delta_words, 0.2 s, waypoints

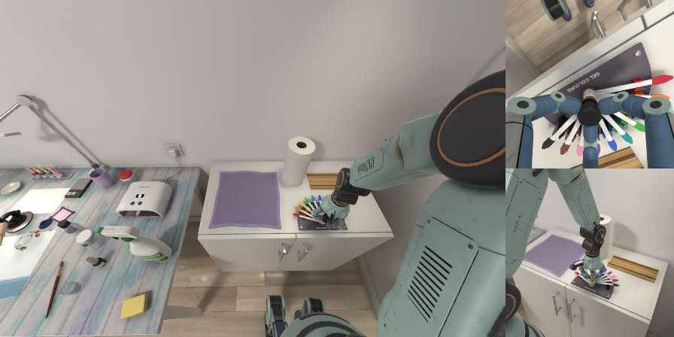R 291 644 286, 0 100 0, -49 0 87, 22, tips 0 -20 132, 16 9 132, -16 10 132. Base. Camera 697, 0 76 65, 100 0 0

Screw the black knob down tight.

R right 1 near 1 cw 29 close 15t500506497i491495495m508494494 B500500500
